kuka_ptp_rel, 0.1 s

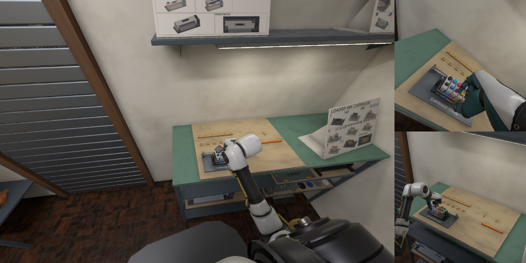R joints 1 18 128 8 -92 19, 412 -300 112, 0 0 -100, 98 -18 0, 14, tips 15 26 124, 15 67 126, 6 44 74, -10 40 66, -22 39 59. Torso joints 398. Base. Camera 74 -29 665, 69 -22 -69, -31 -95 0

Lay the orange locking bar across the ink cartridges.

PTP_REL {A1 -1.08, A2 5.38, A3 -0.09, A4 4.03, A5 1.85, A6 3.39}
GRIP(14.5)
